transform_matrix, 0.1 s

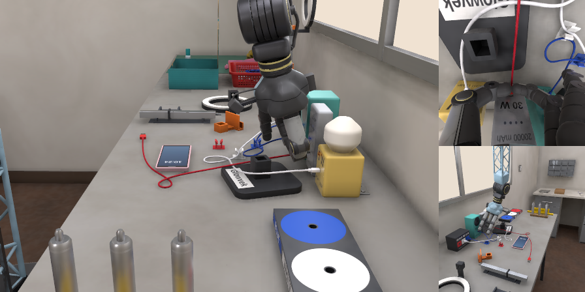R 739 -7 42, 24 18 -95, -31 94 11, 0, tips 0 -12 158, 30 106 171, 0 9 160, -30 105 171. Camera 721 -830 351, -15 93 -34, 99 16 1
matrix: -0.920 -0.310 0.239 0.739 -0.271 0.945 0.185 -0.007 -0.283 0.105 -0.953 0.042; gripper: 0.000; thumb: 0.000 -0.012 0.158; index: 0.030 0.106 0.171; middle: 0.000 0.009 0.160; ring: -0.030 0.105 0.171

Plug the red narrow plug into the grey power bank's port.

matrix: -0.920 -0.311 0.238 0.739 -0.271 0.945 0.185 -0.007 -0.283 0.105 -0.953 0.042; thumb: 0.000 -0.010 0.156; index: 0.030 0.110 0.168; middle: 0.000 0.006 0.158; ring: -0.030 0.109 0.168
